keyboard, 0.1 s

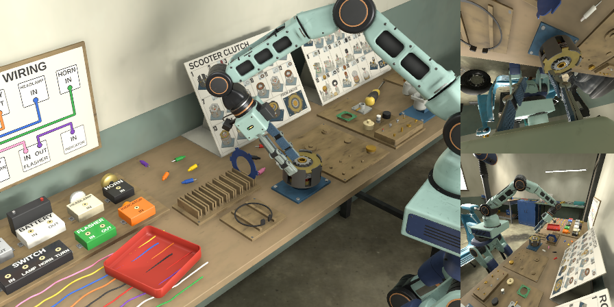R 134 827 1283, 62 78 -9, 17 -2 99, 58. Base. Camera 1778, -1 53 85, 100 2 0

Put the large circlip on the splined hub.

> a7 f1 s11 e4
